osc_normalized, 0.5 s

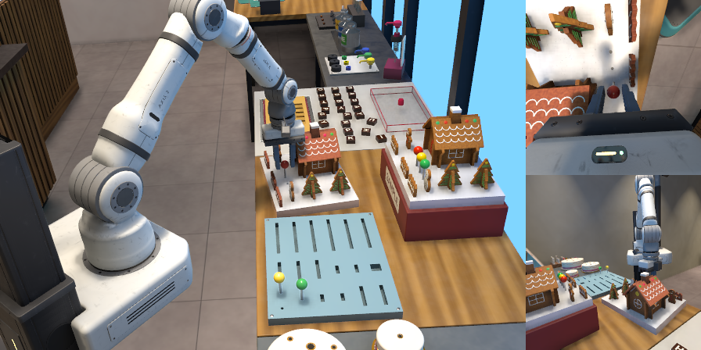R 616 -9 54, -1 -2 -100, -75 66 0, 31. Base. Camera -428 -853 874, 63 56 -54, 64 -77 -6

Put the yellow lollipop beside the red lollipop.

[-0.276, -0.200, 0.434, -0.001, -0.004, -0.027, 0.31, 0.000, 0.000, 0.000]
